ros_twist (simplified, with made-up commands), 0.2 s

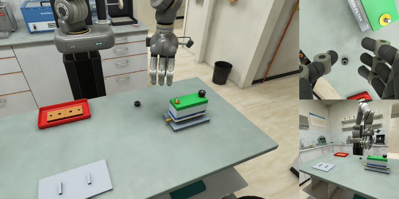R 533 280 172, 1 1 -100, 87 -49 1, 41, tips 0 -33 176, 30 30 178, 0 31 178, -30 30 178. Base. Camera 1121 -7 545, -74 30 -60, 36 93 2

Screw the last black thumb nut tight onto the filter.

twist: {linear: {x: -0.107, y: -0.152, z: -0.085}, angular: {x: 0.03, y: 0.02, z: 1.59}}
gripper: {position: 0.041}
thumb: {thumb_x: 0.000, thumb_y: 0.000, thumb_z: 0.000}
index: {index_x: 0.000, index_y: 0.000, index_z: 0.000}
middle: {middle_x: 0.000, middle_y: 0.000, middle_z: 0.000}
ring: {ring_x: 0.000, ring_y: 0.000, ring_z: 0.000}
cmd_vel: {linear: {x: 0.000, y: 0.000}, angular: {z: 0.00}}
